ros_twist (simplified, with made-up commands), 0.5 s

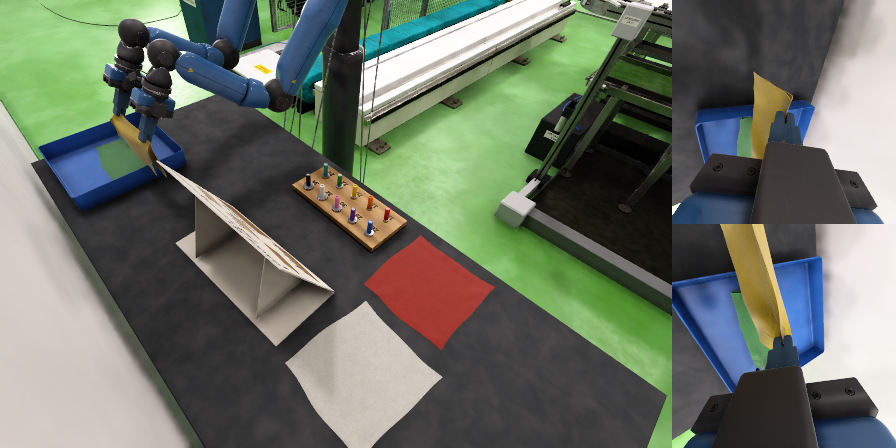R 665 -75 194, 53 6 -85, 84 8 53, 2. L 647 96 193, 53 6 -84, 84 8 53, 2. Base. Camera 753 1059 786, -42 -51 -75, -79 61 3

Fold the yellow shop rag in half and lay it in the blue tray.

right_twist: {linear: {x: 0.082, y: -0.129, z: -0.003}, angular: {x: 0.02, y: -0.09, z: 0.01}}
right_gripper: {position: 0.000}
left_twist: {linear: {x: 0.081, y: -0.130, z: -0.002}, angular: {x: 0.01, y: -0.08, z: 0.03}}
left_gripper: {position: 0.000}
cmd_vel: {linear: {x: 0.000, y: 0.000}, angular: {z: 0.000}}
